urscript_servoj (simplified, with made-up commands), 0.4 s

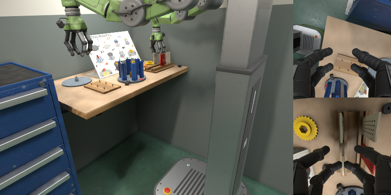R joints 20 17 44 32 143 112 -54, 569 -379 911, 0 0 -100, -100 6 0, 48, tips 18 -32 147, 18 32 147, -18 10 146, -18 -7 145. L joints 15 -12 74 54 68 -157 -114, 487 309 1036, -1 0 -100, 97 24 -1, 38, tips 18 27 146, 18 -27 146, -18 -26 146, -18 27 147. Torso joints 814. Base. Camera -286 790 1179, 59 -71 -40, -78 -63 -4
right: servoj([0.3558, 0.2922, 0.7649, 0.5524, 2.4976, 1.9614, -0.9423])
right: rq_move(157)
right: set_thumb([0.018, -0.032, 0.147])
right: set_index([0.018, 0.032, 0.147])
right: set_middle([-0.018, 0.010, 0.146])
right: set_ring([-0.018, -0.007, 0.145])
left: servoj([0.2702, -0.2054, 1.2871, 0.9386, 1.1839, -2.7380, -1.9872])
left: rq_move(178)
left: set_thumb([0.018, 0.027, 0.146])
left: set_index([0.018, -0.027, 0.146])
left: set_middle([-0.018, -0.026, 0.146])
left: set_ring([-0.018, 0.027, 0.147])
set_torso([0.814])
set_base([0.000, 0.000, 0.0000])

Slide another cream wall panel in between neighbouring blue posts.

right: servoj([0.3564, 0.2768, 0.8198, 0.5549, 2.4655, 2.0220, -0.9751])
right: set_middle([-0.018, 0.001, 0.143])
right: set_ring([-0.018, 0.002, 0.142])
left: set_middle([-0.018, -0.027, 0.146])
left: set_ring([-0.018, 0.027, 0.146])
set_base([0.000, 0.000, 0.0003])
